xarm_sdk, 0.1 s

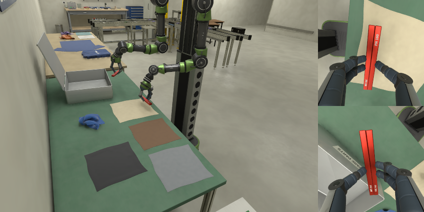R 423 -357 172, 0 1 -100, -58 82 1, 18, tips 0 -18 145, 12 17 146, -12 17 146. L 387 43 72, 0 0 -100, 100 -3 0, 18, tips 0 17 145, 12 -18 146, -12 -18 146. Base. Camera 1154 1160 817, -54 -67 -51, -79 61 4
right.set_servo_cartesian([422.7, -357.2, 172.1, 179.7, 0.1, -144.6])
right.set_gripper_position(122)
right.move_thumb(0.0, -18.1, 144.6)
right.move_index(11.5, 16.9, 145.9)
right.move_middle(-11.5, 17.3, 146.1)
left.set_servo_cartesian([387.2, 42.5, 72.4, -179.9, 0.2, 88.1])
left.set_gripper_position(122)
left.move_thumb(0.0, 17.0, 144.7)
left.move_index(11.5, -18.0, 145.9)
left.move_middle(-11.5, -18.5, 145.7)
base.move(0.0, 0.0, 0.0)

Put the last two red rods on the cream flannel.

right.set_servo_cartesian([422.2, -356.9, 172.9, 179.7, 0.2, -144.6])
right.set_gripper_position(21)
right.move_thumb(0.0, -0.5, 137.6)
right.move_index(11.5, 0.2, 139.1)
right.move_middle(-11.5, 0.7, 139.4)
left.set_servo_cartesian([386.7, 42.8, 73.0, -180.0, 0.3, 88.1])
left.set_gripper_position(23)
left.move_thumb(0.0, -0.2, 137.7)
left.move_index(11.5, -1.3, 139.1)
left.move_middle(-11.5, -2.9, 139.7)
base.move(3.5, 7.7, -0.8)
